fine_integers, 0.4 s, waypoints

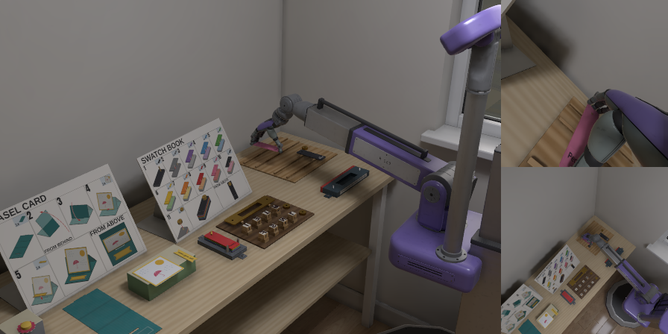R 800 -84 95, -2 -6 -100, 100 3 -2, 93, tips 16 -20 117, 21 111 115, 4 111 122, -12 110 117, -28 100 99. Base. Camera -493 1775 1135, 53 -72 -45, -81 -59 0
79993,-8405,9454,21715,22334,-823,9310,1575,-1953,11745,2144,11136,11453,415,11076,12150,-1238,10989,11725,-2798,9982,9937,0,0,0

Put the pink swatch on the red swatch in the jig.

72748,-846,10425,21779,22409,-908,9310,1341,-1767,11756,2183,10653,11643,426,10341,12364,-1229,10772,11843,-2795,9996,9970,19,-20,-1
